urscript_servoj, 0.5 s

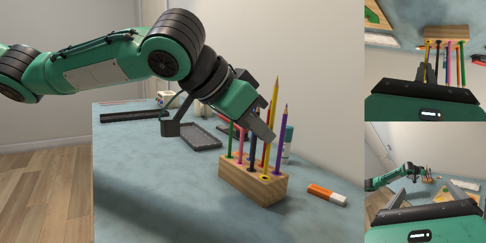R joints 17 37 42 114 -86 91 -24, 507 -474 1104, 73 65 -22, 65 -76 -7, 110. L joints 67 -21 -52 43 5 -68 49, 809 -204 917, 74 -7 -67, 10 100 0, 7. Torso joints 574. Camera 552 -484 1050, 34 89 -30, 93 -36 0
servoj([0.3003, 0.6526, 0.7254, 1.9883, -1.5016, 1.5825, -0.4264]) # right
rq_move(0) # right
servoj([1.1644, -0.3709, -0.9014, 0.7552, 0.0850, -1.1835, 0.8571]) # left
rq_move(239) # left
set_torso([0.574])

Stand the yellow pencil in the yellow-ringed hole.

servoj([1.1584, -0.3719, -0.9033, 0.7426, 0.0803, -1.1680, 0.8594]) # left
rq_move(255) # left
